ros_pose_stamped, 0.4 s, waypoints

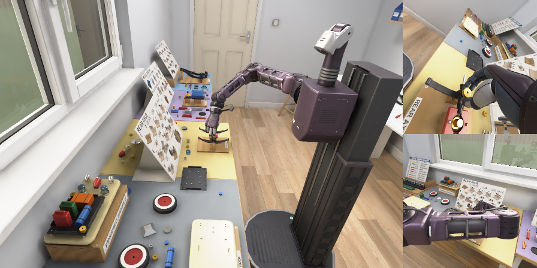R 460 -172 93, 0 0 -100, 28 96 0, 23, tips 12 21 105, 20 57 105, 5 57 105, -8 33 51, -17 33 46. Base. Camera 489 914 734, 3 -86 -50, -100 -5 3
pose: {position: {x: 0.4602, y: -0.1717, z: 0.0928}, orientation: {x: -0.143, y: -0.990, z: 0.001, w: 0.000}}
gripper: {position: 0.0233}
thumb: {thumb_x: 0.0117, thumb_y: 0.0209, thumb_z: 0.1051}
index: {index_x: 0.0198, index_y: 0.0570, index_z: 0.1052}
middle: {middle_x: 0.0053, middle_y: 0.0566, middle_z: 0.1049}
ring: {ring_x: -0.0079, ring_y: 0.0334, ring_z: 0.0508}
little: {little_x: -0.0172, little_y: 0.0328, little_z: 0.0457}
base: {forward: 0.0000, left: 0.0000, turn_left: 0.000}

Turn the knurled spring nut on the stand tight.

pose: {position: {x: 0.4604, y: -0.1720, z: 0.0929}, orientation: {x: 0.172, y: -0.985, z: 0.000, w: 0.001}}
gripper: {position: 0.0159}
thumb: {thumb_x: 0.0123, thumb_y: 0.0263, thumb_z: 0.1044}
index: {index_x: 0.0198, index_y: 0.0521, index_z: 0.1052}
middle: {middle_x: 0.0053, middle_y: 0.0528, middle_z: 0.1050}
ring: {ring_x: -0.0088, ring_y: 0.0333, ring_z: 0.0549}
little: {little_x: -0.0174, little_y: 0.0328, little_z: 0.0503}
